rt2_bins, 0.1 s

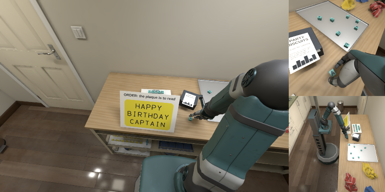R 445 -106 51, 23 51 -83, 17 -86 -49, 20, tips 15 23 124, 15 72 125, 6 43 74. Base. Camera 16 182 747, 63 7 -77, 12 -99 0

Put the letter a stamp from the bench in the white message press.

0 128 129 128 115 128 163 202 128 128 128 128 128 128 128 128 128 128 128 128
